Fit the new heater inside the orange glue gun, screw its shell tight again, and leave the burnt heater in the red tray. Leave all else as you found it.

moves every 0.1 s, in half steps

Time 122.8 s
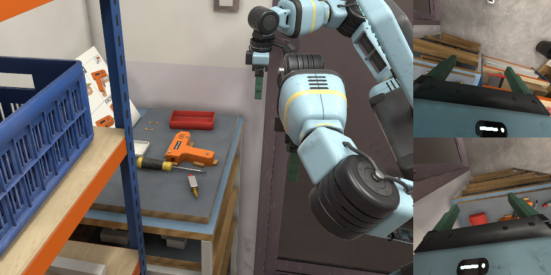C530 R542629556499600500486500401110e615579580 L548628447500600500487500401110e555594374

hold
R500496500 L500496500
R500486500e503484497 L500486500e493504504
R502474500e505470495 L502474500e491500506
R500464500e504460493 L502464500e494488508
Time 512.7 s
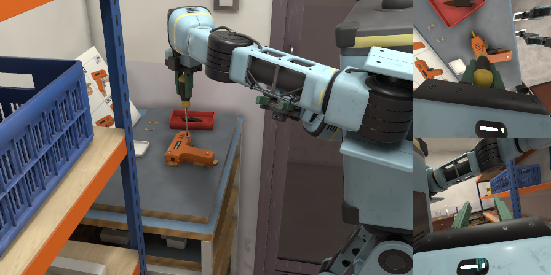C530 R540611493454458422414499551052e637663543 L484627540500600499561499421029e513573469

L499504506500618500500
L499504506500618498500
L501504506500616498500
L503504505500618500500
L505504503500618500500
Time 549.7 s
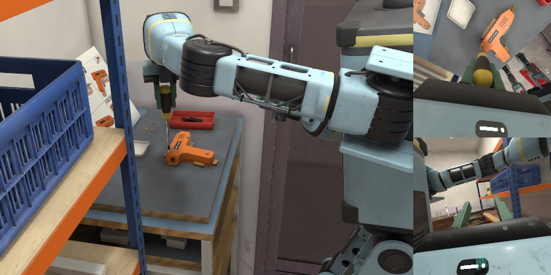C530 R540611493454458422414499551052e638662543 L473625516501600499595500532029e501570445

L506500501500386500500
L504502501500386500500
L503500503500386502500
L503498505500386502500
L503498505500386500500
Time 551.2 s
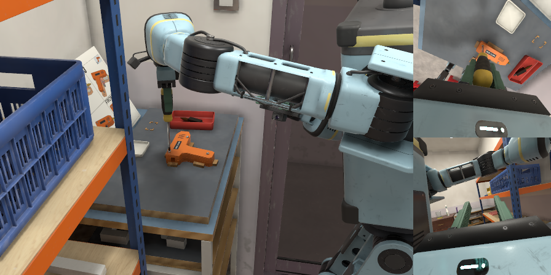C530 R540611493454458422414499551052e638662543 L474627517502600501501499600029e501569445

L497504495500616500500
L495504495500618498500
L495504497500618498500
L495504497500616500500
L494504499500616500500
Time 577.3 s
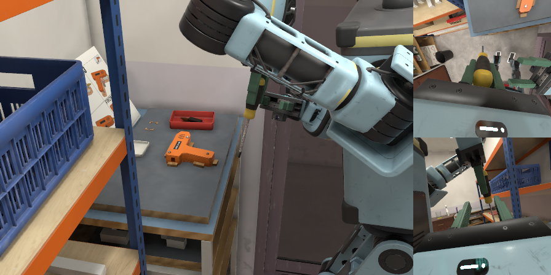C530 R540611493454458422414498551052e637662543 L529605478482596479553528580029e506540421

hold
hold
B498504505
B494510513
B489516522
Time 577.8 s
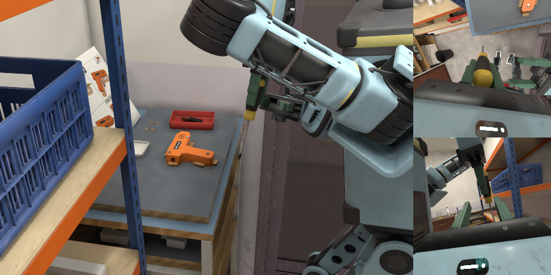C530 R540611490455458421413499550052e636662542 L529605475482596478552528580029e507540417

B485522530
B483527536
B480530541
B479532545
B478532546
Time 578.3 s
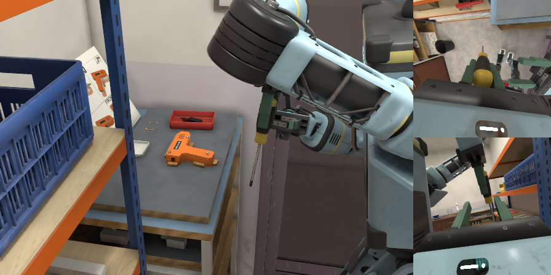C530 R542611462467458415407499537052e630662527 L533605445485596476540528587029e520541386

B479532544
B480530541
B483526536
B486521529
B490515522
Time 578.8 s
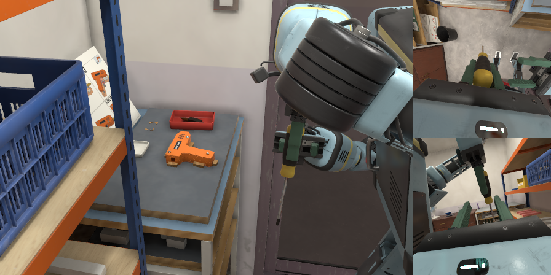C530 R549611434480458411403498523052e626662512 L543605416489596474527528592029e537541356

B494509513
hold
hold
R488512495512504499500 B500500500
R482524484526508498500
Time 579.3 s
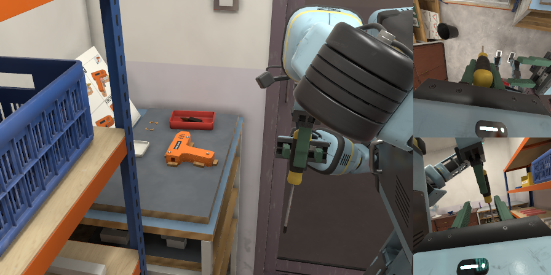C530 R550611430481459411402499521052e624662511 L544605412490596474525528593029e541541352

R483524482527510500500
R486520487520510499500
R492512494512506499500
hold
hold
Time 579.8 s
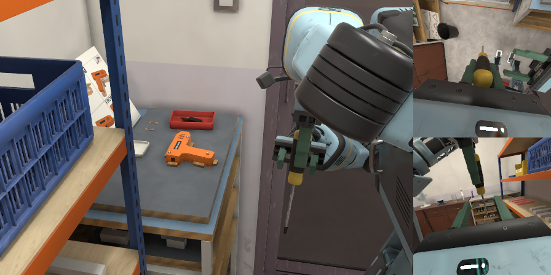C530 R546616427474476406404495528052e620661515 L544605412490596474525528593029e541541351

hold
hold
hold
R496494483
R493488463500498502500
R490486453
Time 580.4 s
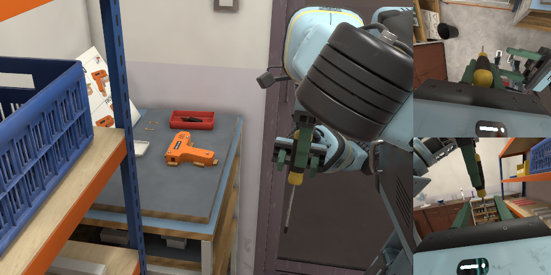C530 R545614421475476406404494527052e617662513 L544605412490596474525528593029e541540351

R488488453
R489488457502500500500
R490488459
R491490463
R491494471
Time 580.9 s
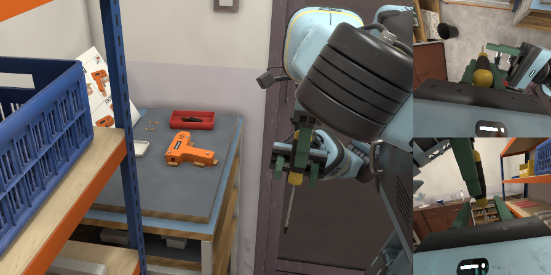C530 R542611411475477406404494527052e610662503 L544605412490596474525528593029e541540351

R496498483
R499498494
hold
R500500502500500500460
R500500502500500500460
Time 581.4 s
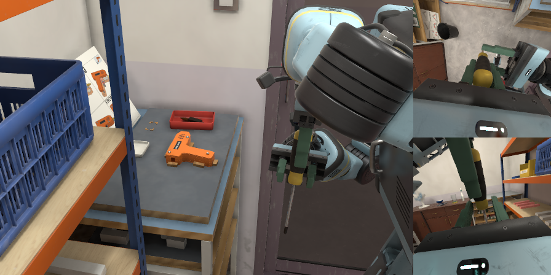C530 R542611409475477406404494527035e609662501 L544605412490596474525528593029e541541351

R500500500500500500460
R500500500500500500472
hold
hold
L500500500500500500527
hold
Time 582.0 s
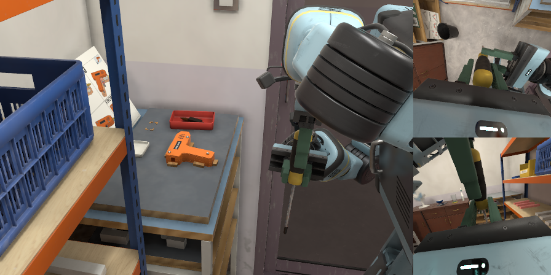C530 R542611409475477406404494527025e609662501 L544605412490596474525528593037e541541351

hold
R500500500
hold
hold
R500504498 L501490504
R499512496 L504472507
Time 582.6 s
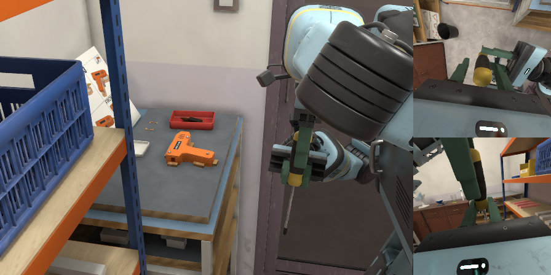C530 R542611409475477406404494527025e609662501 L544604412490596474525528593056e541540351

R499518496 L505454513
R499522494 L506440517
R499520494 L506444517
R497516497 L505458511
R497510497 L503474505
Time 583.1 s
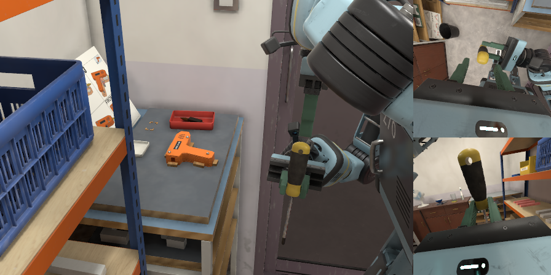C530 R541617407475477406404494527025e610662502 L546590416490596474525528593056e544534354

R500504498
hold
hold
hold
R485506516508498490500 L500500500
R470512536517498477500e473494523 L502498500
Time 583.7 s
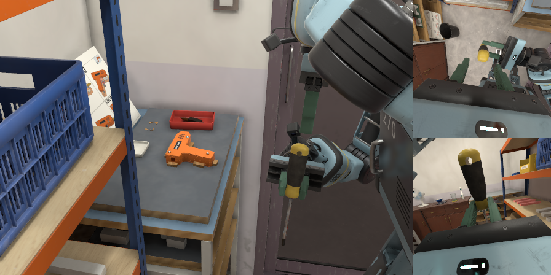C530 R540618408475480405404496526025e609662503 L546589416490596474525528593056e544533354

R454518557524498465500 L501496498
R446526567530498455500 L501496498
R440526575534500453500 L503496497
R437528579533504451500 L503496495
R437528579533508451500 L503496495
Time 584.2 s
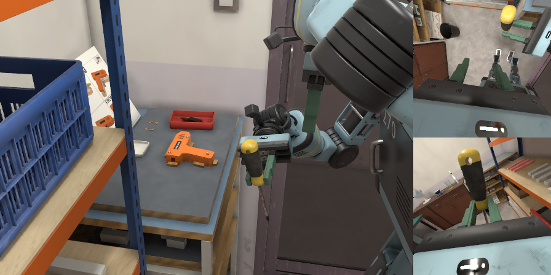C530 R525624427475517405408527529025e594656516 L547588415490596474525528593056e545533353

R437526579535510450500 L503496495
R438526581536514452500 L503496495
R438528583536518454500 L503494495
R440528583536520456500 L505494495
R441524585537522458500e441444521 L504494493
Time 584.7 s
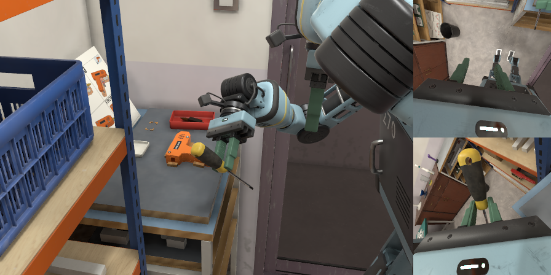C530 R508632450479558421433551554025e575642527 L548587414490596474525528593056e546532352

R439524585537526460500 L504496493
R440524583538528462500 L505496495
R441524587539530466500 L503496495
R440522589539532468500 L503494495
R441522587540534471500 L503496495
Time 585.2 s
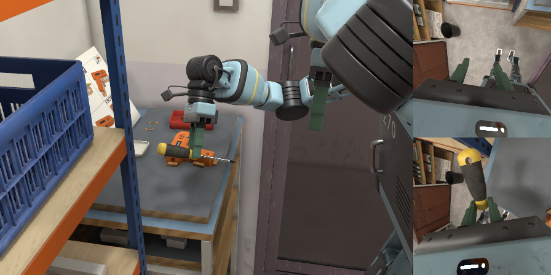C530 R491638474488587452471543586025e560625530 L549585412490596474525528593056e547532351

R441520585541536475500 L503496495
R441520587542536477500e454428491 L503496495
R441520587540536480500e456426480 L503496497
R448532575538534487500 L503498497
R459546560531526490500 L501498498
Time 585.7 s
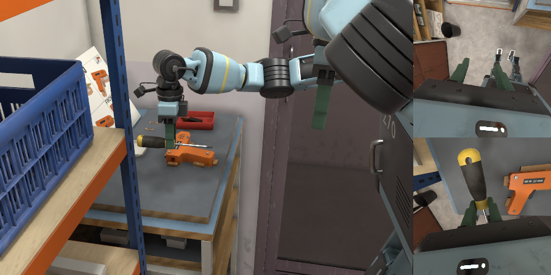C530 R476645497499600490509510599025e549607525 L550584411490596474525528593056e547531350

R476562537519516495500 L501498498e509490494
R487566515510506500500 L501498498e514484499
R497558503 Le514484497
R500542498 L502498500
R500522498 Le508490500
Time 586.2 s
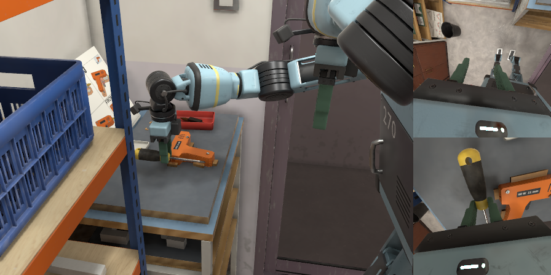C530 R472660503501600500517500599025e547608519 L550584411490596474525528593056e550529349

R500506498
hold
L500500500
R500500500
hold
hold
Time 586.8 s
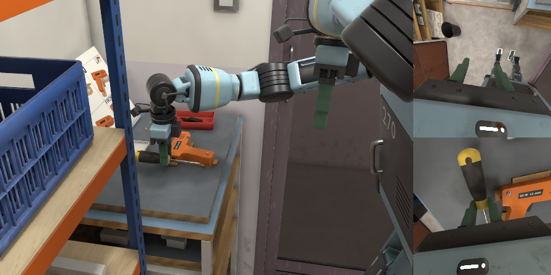C530 R472661502501600500517500599025e547609519 L550584411490596474525528593056e551528349

hold
R500502500
R500506498500502498500
R500510498
R500510498500500498500
R502512500500500498500
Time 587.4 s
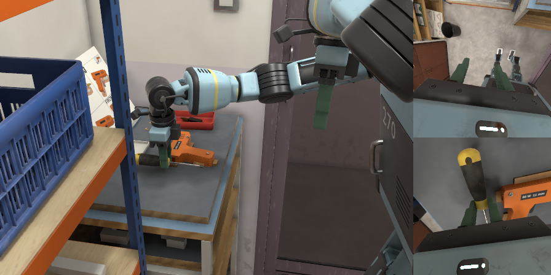C530 R472663502502600500518500598025e547609518 L550584411490596474525528593056e551528349

R501510498500500498500
R500510498500500498500
R500510498500500498500
R500510498
R500510498500500498500
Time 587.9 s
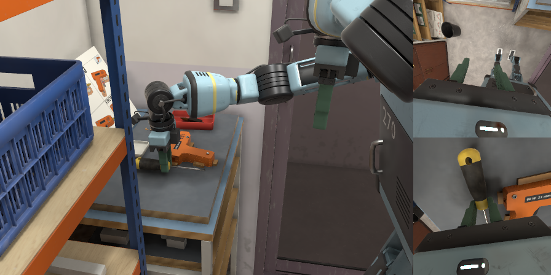C530 R472666502504600499518500598025e546608516 L550584411490596474525528593056e551528349

R500510500
R500510500
R500512500
R500510500
R500508500
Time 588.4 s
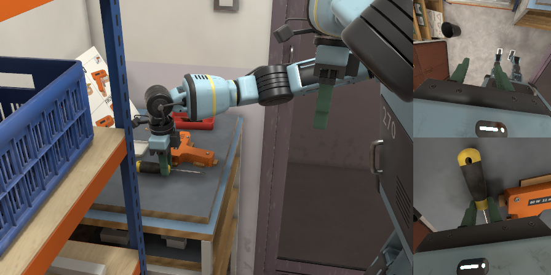C530 R472668501504600499518500598025e546609514 L550584411490596474525528593056e551528349

R500500500
hold
hold
hold
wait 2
R500500500500500498516
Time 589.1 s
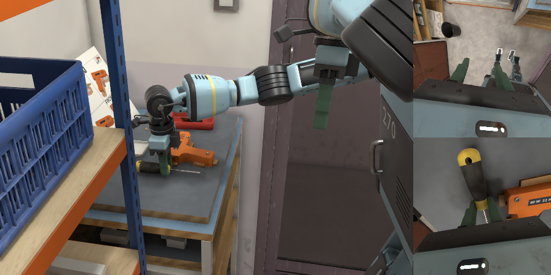C530 R472668501504600499518500598025e546609514 L550584411490596474525528593056e550528349

hold
hold
hold
hold
hold
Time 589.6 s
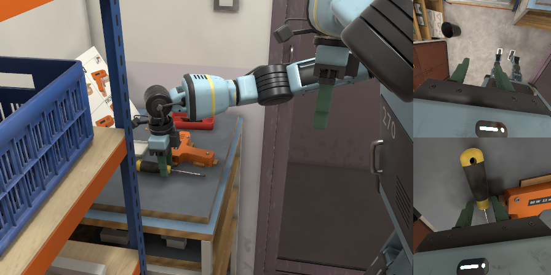C530 R472668501505600499518500598041e545608513 L550584411490596474525528593056e551528349

R500490500
R500470500
R500446500
R500424500
R500412500
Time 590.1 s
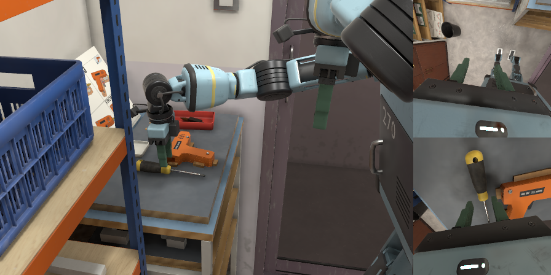C530 R472657501505600499518500598041e545605517 L550584411490596474525528593056e551528349

R500410500
R500422500
R500442500
R500464500
R500484500
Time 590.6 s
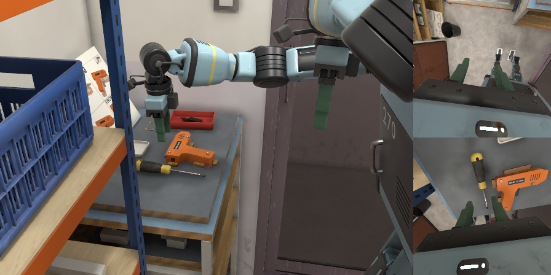C530 R472639501505600499518500598041e544597519 L550584411490596474525528593056e550528349

hold
R500500500
hold
hold
hold
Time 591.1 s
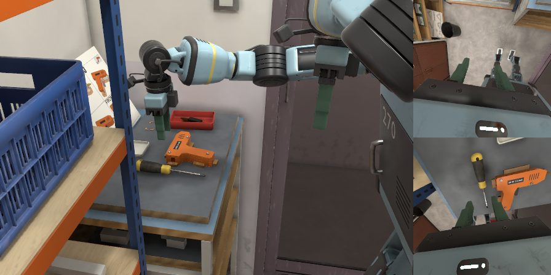C530 R472638501505600499518500598041e544597519 L550584411490596474525528593056e551528349

hold
hold
hold
hold
hold
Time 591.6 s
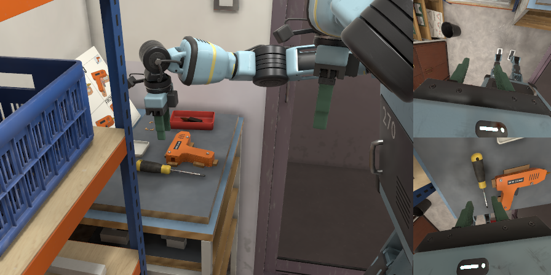C530 R472638501505600499518500598041e544597519 L550584411490596474525528593056e551528349

done
